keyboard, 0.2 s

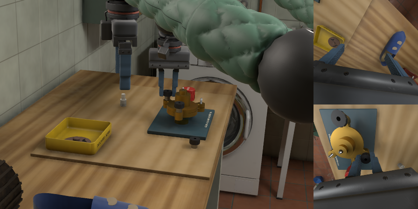R 47 455 1410, 0 100 0, -100 0 -1, 24. L -60 305 1046, 0 100 0, 14 0 -99, 110. Camera 553, 1 33 94, 100 -4 0

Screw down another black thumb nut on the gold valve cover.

R> e1 x10
